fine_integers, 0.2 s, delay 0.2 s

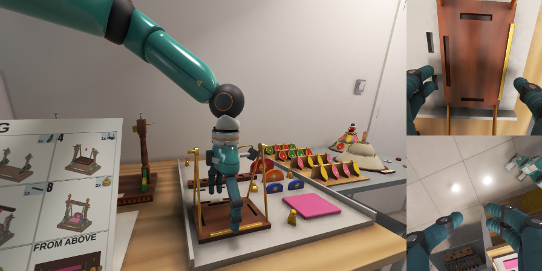R 363 -407 328, 1 1 -100, -65 76 0, 29, tips 0 -24 145, 12 23 146, -12 23 147. L 407 238 63, 0 0 -100, -52 -85 0, 105, tips 0 62 146, 12 -60 147, -12 -60 147. Base. Head 46 11. Camera 173 67 286, 68 70 -20, 72 -70 0
36295,-40693,32805,-10789,29324,104,2936,0,-2366,14530,1152,2269,14634,-1152,2291,14673,40742,23820,6321,30204,-8510,-1,10516,0,6185,14554,1151,-6037,14676,-1152,-6044,14670,0,0,0,7985,2002

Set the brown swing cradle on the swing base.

36251,-40687,32742,-10792,29339,112,2979,0,-2386,14564,1151,2302,14643,-1152,2325,14682,40733,23833,3337,30199,-8508,23,10561,0,6209,14548,1151,-6075,14670,-1151,-6081,14663,7,-13,2,7956,2002
